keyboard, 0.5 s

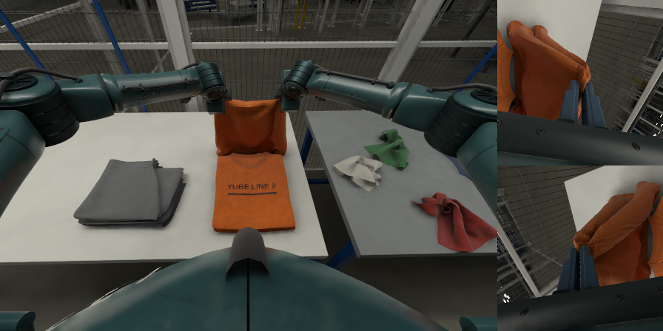R 117 339 606, -3 67 74, 1 74 -67, 3. L -97 341 597, -2 68 73, -1 -73 68, 7. Base. Head 0 48. Camera 1422, 0 74 67, 100 0 0

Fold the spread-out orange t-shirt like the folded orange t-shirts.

R> d1 f26 s41 i1 x3 L> d2 f25 s42 i1 x3
